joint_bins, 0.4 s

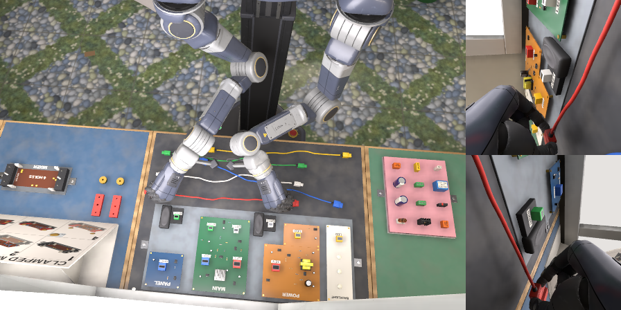R joints -95 33 111 106 -60 -41 -25, 439 -304 37, 1 -74 -67, 100 1 0, 7, tips 15 29 124, 16 59 126, 6 45 64, -10 41 57, -21 40 52. L joints -29 15 -20 87 -54 -100 21, 437 109 36, 0 74 -67, -100 0 0, 7, tips 15 -30 124, 16 -59 125, 7 -44 64, -10 -42 57, -22 -41 51. Torso joints 563. Base. Camera 732 -18 1092, -38 -5 -92, -9 100 -1

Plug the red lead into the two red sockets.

128 128 128 128 128 128 128 0 129 127 128 128 128 128 128 128 128 128 129 127 127 129 128 166 133 80 128 141 119 135 0 128 128 128 128 128 128 128 127 127 127 127 128 128 128 128 127 128 128 128
